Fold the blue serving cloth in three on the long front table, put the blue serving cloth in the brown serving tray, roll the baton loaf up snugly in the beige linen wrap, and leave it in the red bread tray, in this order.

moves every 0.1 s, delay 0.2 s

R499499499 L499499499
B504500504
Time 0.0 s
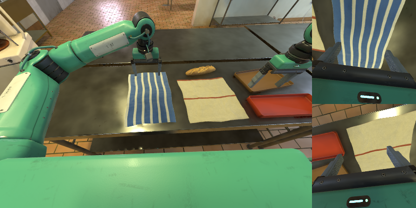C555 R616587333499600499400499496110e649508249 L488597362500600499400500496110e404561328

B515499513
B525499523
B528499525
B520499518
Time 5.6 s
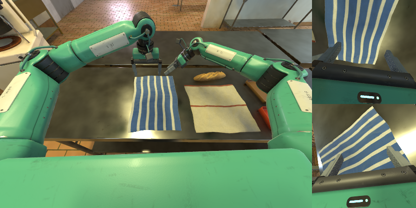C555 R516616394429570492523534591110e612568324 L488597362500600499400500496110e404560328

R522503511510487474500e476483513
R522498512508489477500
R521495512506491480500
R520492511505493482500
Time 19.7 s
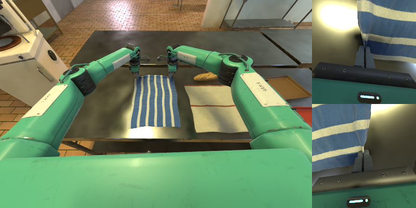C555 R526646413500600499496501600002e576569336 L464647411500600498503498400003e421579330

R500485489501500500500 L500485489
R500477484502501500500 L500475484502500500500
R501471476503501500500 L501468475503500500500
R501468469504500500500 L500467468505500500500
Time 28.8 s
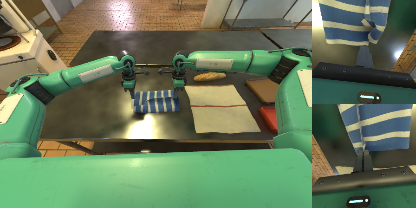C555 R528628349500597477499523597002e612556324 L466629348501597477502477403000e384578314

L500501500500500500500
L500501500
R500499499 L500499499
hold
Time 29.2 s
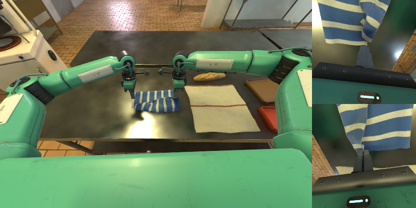C555 R528628349500597477499523597002e612556325 L466629348500597478502478403000e384578315

hold
hold
hold
R500499499501500500540 L501502503502500500540
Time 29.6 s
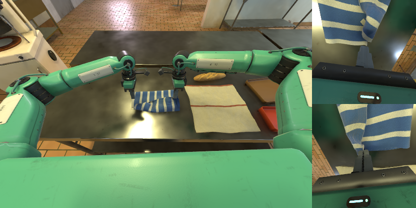C555 R528628349500597477499523597002e612556325 L466628348500597478502478403000e384578315

R500498498502500500540 L503504507504500500540
R501497497503499500540 L505508512506500500540
R501496496505499500528 L507513518509499500537
R501495496507499500500 L508517521511499500500
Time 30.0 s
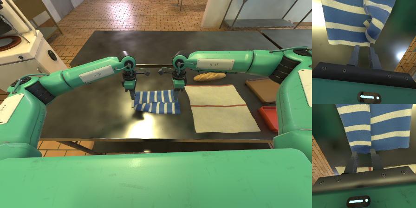C555 R528628349500598479499521598043e612556325 L467630350500598481502481402034e384578315

R501495495508499500500 L508519522511499500500
R501495493508500500500 L507520516509500500500
R501496492508500500500 L505520509506500500500
R501498489507500500500 L502519499504500500500
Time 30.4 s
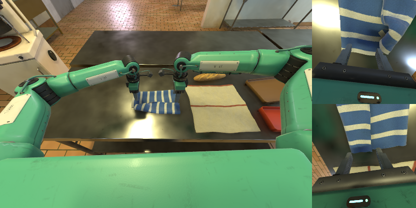C555 R528627348500599488497512599060e614554323 L470636358500600494503494400060e387581317

R500500486506500500500 L500515490
R500501483504500500500 L499509481
R500502482 L498505476
R500503481 L498502472
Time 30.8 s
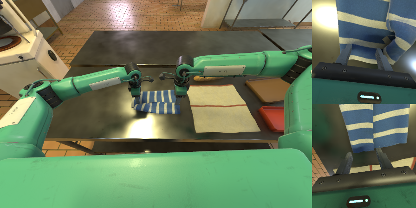C555 R529626343500600499497501600060e617553321 L471645358500600500503500400060e388584316

R499504480500500500500 L498500471
R499505479 L498499470
R499505479e500500500 L498500470
R499506479 L497500470
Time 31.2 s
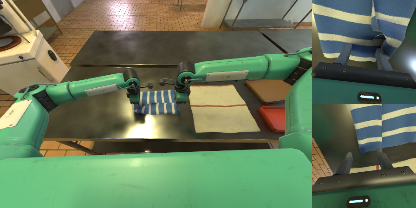C555 R529628335500600500497500600060e619553321 L470646347500600500503500400060e384586313

R499507480 L496500470
R500509480 L495499470
R500509481 L495499471
R500510481 L495500470
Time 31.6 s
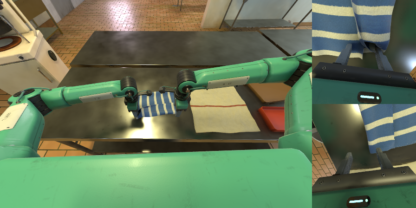C555 R529631327500600500497500600060e619555321 L469646335500600500503500400060e380587309

R499510482 L494500470
R499510483 L493500470
R499510485 L492500471
R500510486 L492500471
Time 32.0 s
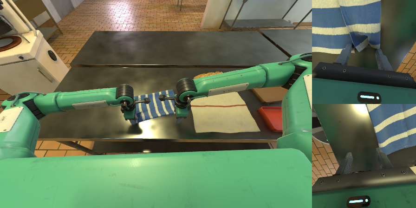C555 R528636320500600500497500600060e619558321 L467646322500600500503500400060e375589305

R500510488 L492499471
R500509489 L492499472
R500509490 L492499473500500501495
R500509491 L493496475
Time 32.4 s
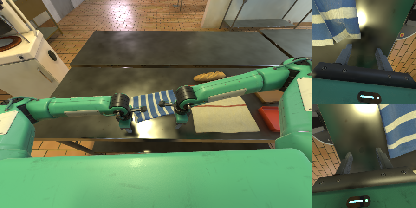C555 R528640315500600500497500600060e618561321 L463646311500600500503500400060e371590301

R500508493 L495491479499500500494
R500505494 L498487486
R500504496 L500485491500500500497
R500502497 L501487494e501492506
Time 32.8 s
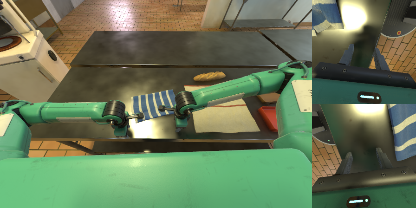C555 R528643312500600500497500600060e618565321 L461645302500600500503500400049e368590297

R500501498e499499501 L501491497
Re499498501 L501495499
hold
hold
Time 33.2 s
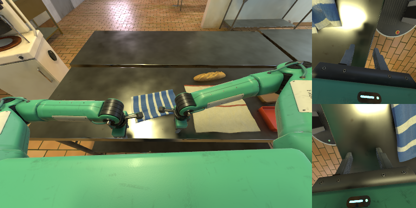C555 R528644311500600500497500600060e617565321 L461639300500600500503500400046e368587299

L500499499
R500499500
R500495503 L500497503
R500490508 L500496508
R499485516 L499493516500499500500
R499482525500499500497 L500492524
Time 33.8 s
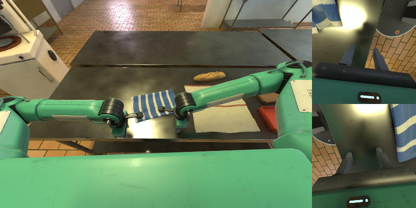C555 R528644311500600500497500600060e617564321 L461639300500600500503500400046e368587299

R498482535500498500500e498483502 L500492533500498500500
R497485542500497500500 L501493539500497500500
R496490547500495500500 L501495544500495500500
R497495549500494500495 L502497546500495500500
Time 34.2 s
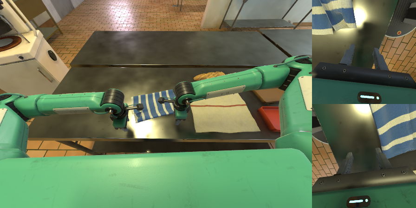C555 R528637322500600499495501600057e618559322 L461636310500600500504500400046e368584301

R497498549500495500500 L502498546499495500500
R496498549500495500500 L502498546500494500500
R496499550500494500500 L502498546500494499500
R496499550500494500495e480500511 L502499546500494499500
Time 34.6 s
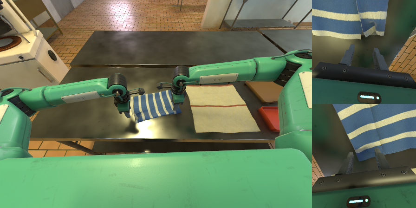C555 R526635342500600499488501599052e614557324 L461635329500600498511498401046e372582305

R497500548500495500500e479500511 L502500544500495500500
R497502544500495500500 L502502541500495500500
R497507538500496500500 L502506536500496500500
R498510531 L501509529501497500500
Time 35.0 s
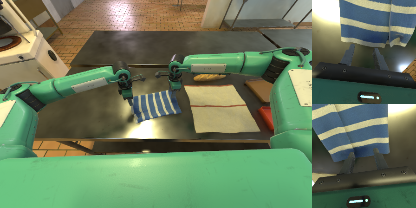C555 R524635363501600497480503598047e607557328 L462635349501600497520497402046e378581310

R499513522501499500500 L500512521
R499513514 L501513514
R499511508 L501511509
R500507505 L500507505
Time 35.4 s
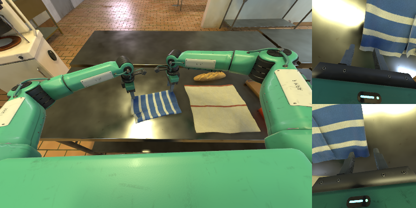C555 R523639377501600497476503597047e600560330 L462639362501600497524497403046e383582313

R501503502 L500503502
hold
hold
hold
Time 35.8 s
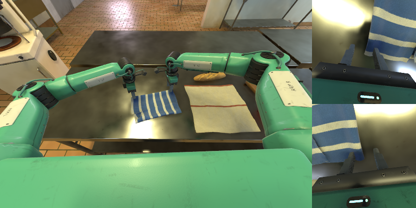C555 R523643380501600497476503597047e598562331 L462643365501600497524497403046e385583314

hold
R500500499 L500500499
R500505497 L501505498
R500510496 L502511497
R500513496 L502515497
R500512498 L501514497
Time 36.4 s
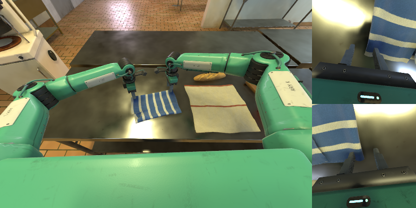C555 R523644380501600498476503597047e598563331 L462644365501600498524498403046e385584314

R500509499 L500510498
R500507498500500500490 L500508498500500500491
R500506497 L500506497
R501505497500500501491 L500505498500500500490
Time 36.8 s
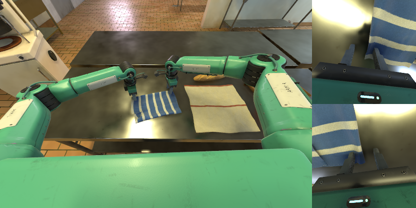C555 R523647380501600498476502597047e597565332 L463648365501600498524498403046e385586314

R501504496 L500504496
R501504496500500500491 L500503496501500500491
R502503495 L500503495
R502503495500500500491 L500503495500500500491
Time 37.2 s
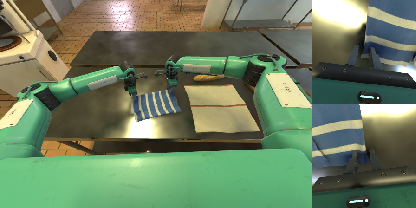C555 R523647379501600497476503597028e598565332 L463648365501600497524497403027e385586314

R502503494 L501502495
R502503494500500501494 L501502495500500500495
R502503495500500501494 L501502495
R503505494500500500500 L501503495
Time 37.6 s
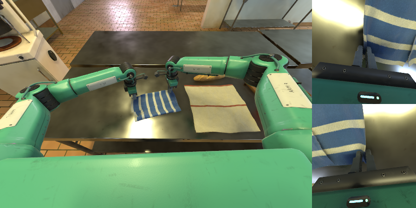C555 R523647378501600497476503597011e599565331 L463648363501600497524497403009e385586314

R502504495 L501503496
L500502496
hold
R502501499
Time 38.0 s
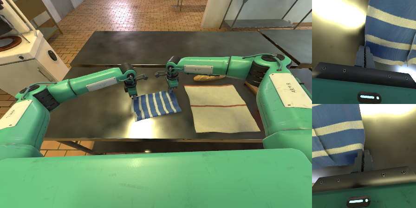C555 R523647376500600498476502597003e600564331 L464648361501600498524497403002e385586313

hold
hold
R502497498 L499499497
R502492497 L499494497
R501483495 L500484495
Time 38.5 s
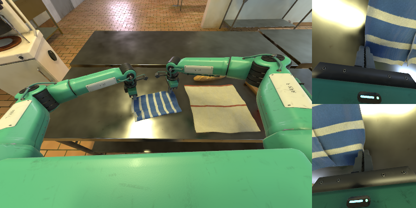C555 R523647376500600498476502597003e600565330 L464648361501600497524497403002e384586313

R501476492 L500475493
R500469486500501500500 L500469489501502501500
R500465479500503500500 L501465485501503501500
R501462473501504500500 L501463481500504500500
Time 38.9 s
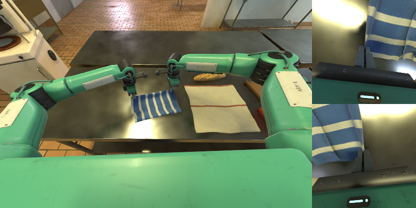C555 R524640373500600497476503597003e602561329 L464640359501600497524497403002e383584312

R502463467501505500500 L501462478500505500500
R501463463500506500500 L501462476501506501500
R501462461500507500500 L501462475501507501500
R502463461500507500500e513478491 L501463474500507500500
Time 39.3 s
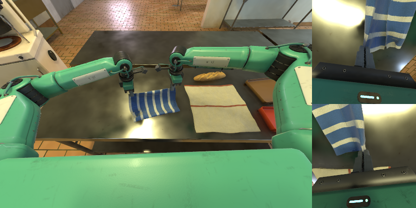C555 R524626363500600499481501598003e608554327 L464627352501600498519498402002e380578312

R501463460500506500500 L501462473500506500500
R501464460500505499500 L501463472500505500500e496476501
R501464458500504499500 L501465469500505501500e495468501
R502465457500503500500 L501466464500504501500e496470500
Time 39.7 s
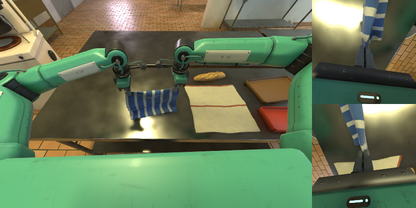C555 R525609345500600500492500600003e614545323 L465609340500600500508500400002e378571312

R502467457500502500500 L502467461500502500500e496470499
R501468456e502493496 L502469458e495468497
R501469455e503481493 L501470456e498472497
R501469455e502473491 L501469455e501476499
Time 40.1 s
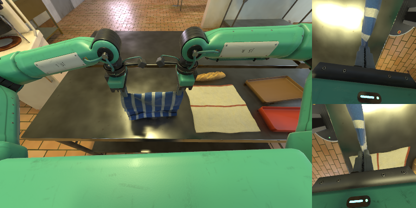C555 R526596330500600501496499600003e618536319 L465596328499600500504500400002e375557312

R501469455e501474491 L502469454e503478501
R501469455e500479493 L502469456
R501469457e498477492 L502470458
R500473462e497479493 L502473463
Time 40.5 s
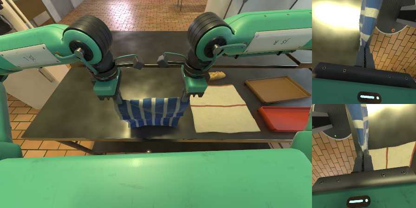C555 R526582310501600501496499600003e619527316 L466582307500600501504501400002e375546312

R500477469e497482494 L502477469
R500483479 L501483478
R500489487 L501489486
R500494493 L501494494
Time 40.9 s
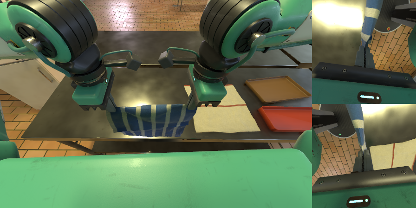C555 R527571296501600501496499600003e618518313 L466571293500600501504501400002e378536312

hold
hold
hold
hold
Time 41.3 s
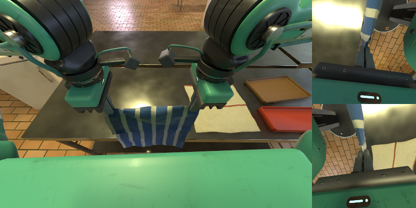C555 R527569293501600500496500600003e618515311 L467569291500600500504500400002e379533312

hold
hold
hold
hold
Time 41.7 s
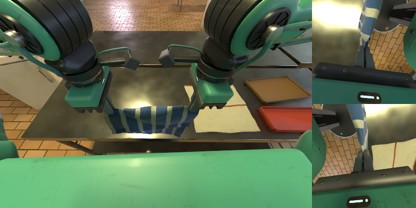C555 R527569293501600500496500600003e618516312 L467569291500600500504500400002e379533312

hold
hold
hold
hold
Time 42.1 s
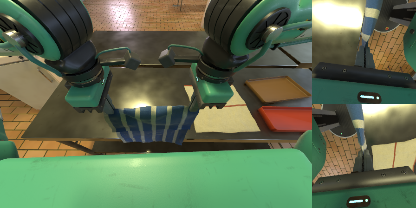C555 R527569293501600500496500600003e618516312 L467569291500600500504500400002e379533312

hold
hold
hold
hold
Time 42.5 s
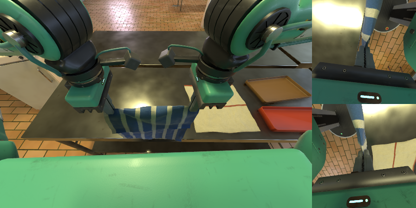C555 R527569293501600500496500600003e618516312 L467569291500600500504500400002e379533312

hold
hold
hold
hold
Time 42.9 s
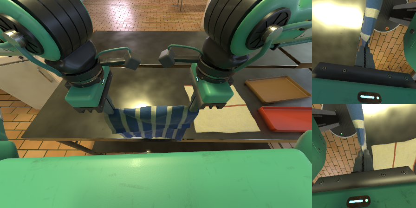C555 R527569293501600500496500600003e618516312 L467569291500600500504500400002e379533312

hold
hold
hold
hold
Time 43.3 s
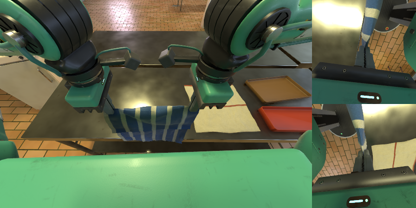C555 R527569293501600500496500600003e618516312 L467569291500600500504500400002e379533312

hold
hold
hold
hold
